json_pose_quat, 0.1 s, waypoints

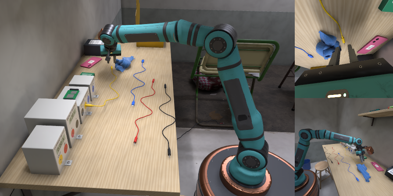R 897 -238 63, 21 -45 -87, 91 42 0, 25. Camera 352 983 675, 21 -81 -55, -96 -26 1
{"arm": {"position": [0.897, -0.238, 0.063], "rotation": [0.218, 0.520, 0.815, -0.137], "gripper": 0.025}}

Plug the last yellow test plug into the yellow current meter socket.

{"arm": {"position": [0.898, -0.240, 0.055], "rotation": [0.216, 0.530, 0.808, -0.141]}}
